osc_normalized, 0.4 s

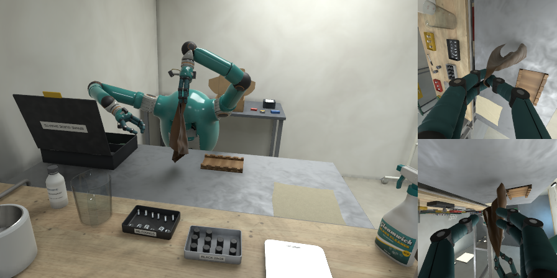R 480 -143 172, 34 82 -47, -93 38 0, 30, tips 0 -24 145, 12 23 147, -12 23 146. L 531 100 354, 46 0 -89, -89 0 -46, 0, tips 0 7 147, 12 -3 148, -12 -4 148. Base. Camera 1670 389 621, -92 -14 -36, -16 99 3

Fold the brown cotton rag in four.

[0.000, 0.000, 0.000, 0.000, 0.000, 0.000, 0.52, 0.000, 0.000, 0.000, 0.000, 0.000, 0.000, 0.000, 0.000, 0.000, 0.000, 0.000, 0.000, 0.000, 0.000, 0.000, 1.00, 0.000, 0.000, 0.000, 0.000, 0.000, 0.000, 0.000, 0.000, 0.000, 0.000, 0.000, 0.000]
